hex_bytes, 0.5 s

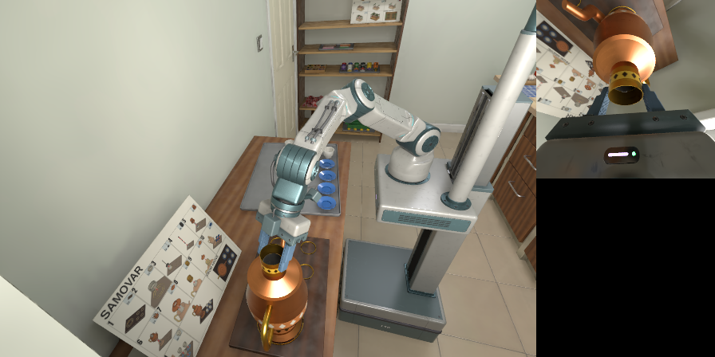R -32 502 364, -29 92 -27, 69 0 -72, 57. Camera 827, -5 61 79, 100 8 0

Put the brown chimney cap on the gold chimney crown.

7E37F676D8008008005D6
